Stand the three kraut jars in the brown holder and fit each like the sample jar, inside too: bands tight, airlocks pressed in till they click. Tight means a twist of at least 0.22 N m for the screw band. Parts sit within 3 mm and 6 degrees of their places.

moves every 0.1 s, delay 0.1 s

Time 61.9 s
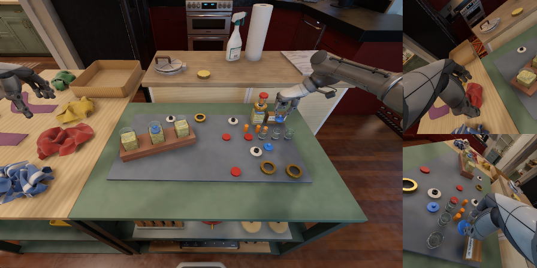C546 R587618396500600500401500517002t516537634i517563635m507547571r489545563e622550310 L380574351499600500510500400078t511496634i525403636m507402635r489402631e347563255 E500546

R455470494e496481502
R448481493e492487506
R445490492e489493509
R444493493e486494511
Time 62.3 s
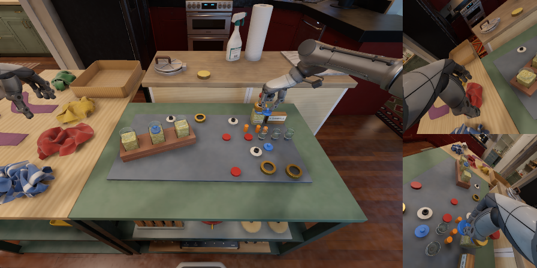C546 R566609393500600500401500517002t516537634i517563635m507547571r489545563e620543311 L380574352499600500510500400078t511496634i525403636m507402635r489402631e347563255 E500546

R445494493e484496512
R444494492e481496514
R444494492e479495514
R444494492e476495516
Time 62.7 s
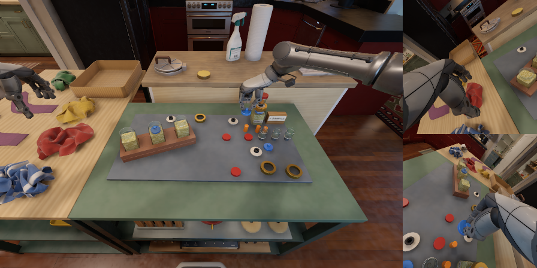C546 R542607391500600500401500517002t516537634i517563635m507547571r489545563e613540317 L380574351499600500510500400078t511496634i525403636m507402635r489402631e347563255 E500546

R445495492e474495516
R445495492e472496516
R445495492e469495516
R445494492
